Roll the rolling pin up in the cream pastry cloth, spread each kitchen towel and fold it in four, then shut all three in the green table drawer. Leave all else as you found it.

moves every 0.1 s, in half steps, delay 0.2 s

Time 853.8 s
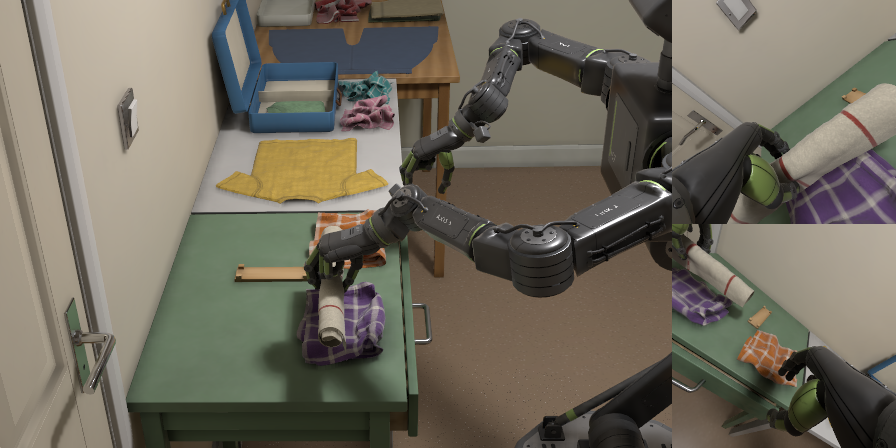C530 R541730680491600500400491502050t515514624i524579626m507579626r490540566l479539559e599674751 L490733599474596500596526497032t515481625i524433626m506434626r490457556l478458551e571685535

B495498500
B496499500
hold
B499500500
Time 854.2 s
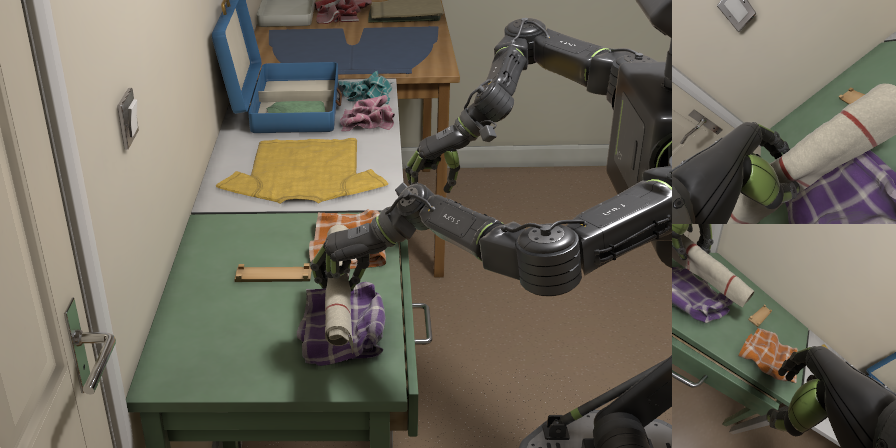C530 R544730681491600500400491502050t515514624i524579626m507579626r490540566l479539559e602674751 L492733599474596500596526497032t515481625i524433626m506434626r490457556l478458551e574685536

B499499500
B497499500
B494499500
B492498500
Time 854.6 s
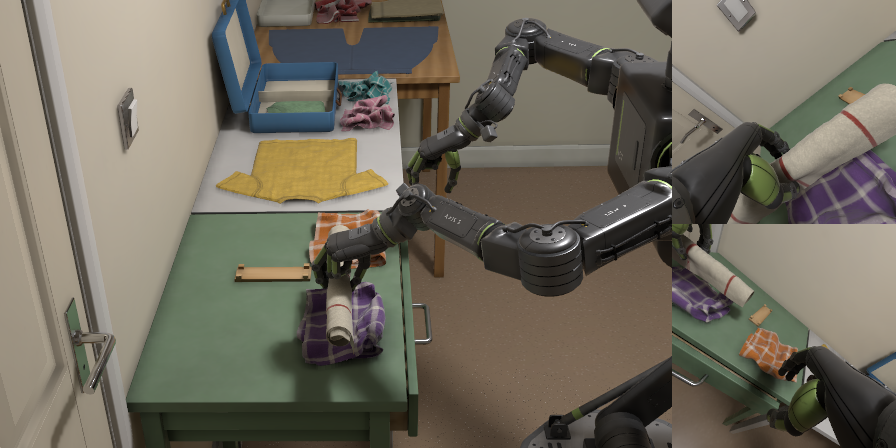C530 R544730681491600500400491502050t515514624i524579626m507579626r490540566l479539559e602674751 L493734599474597500597526497032t515481625i524433626m506434626r490457556l478458551e575685536

B491498500
B491498500
B492498500
B494498500
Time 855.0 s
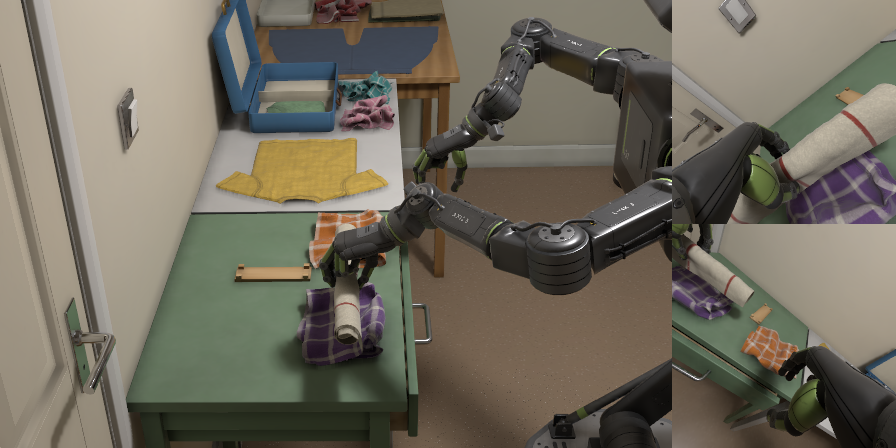C530 R548729681491600500400491502050t515514624i524579626m507579626r490540566l479539559e606674752 L497733600474596500596526497032t515481625i524433626m506434626r490457556l478458551e578685536

B496499500
hold
hold
hold
